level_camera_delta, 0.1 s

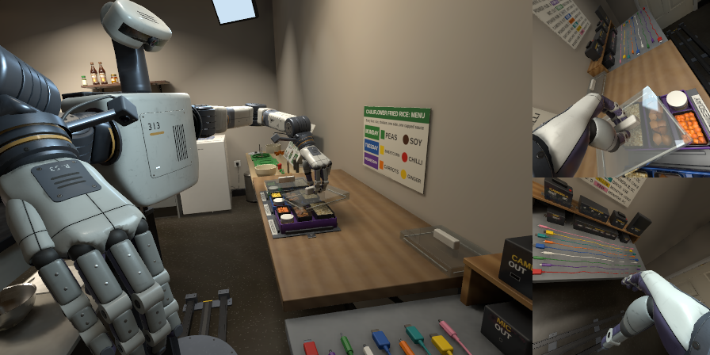R -141 170 214, 1 100 0, 83 0 -55, 96, tips 15 -12 123, 21 106 124, 4 106 125, -13 107 122, -28 104 102. L 139 290 867, 1 100 -1, -47 1 88, 11, tips 15 -35 124, 24 -60 126, 6 -61 125, -10 -43 56, -22 -42 51. Base. Camera 400, -2 27 96, 100 7 0

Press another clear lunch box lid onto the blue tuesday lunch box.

R500500500500500500500 L474499551499527500489t501484494i498509497m501507498r500501500l500500500
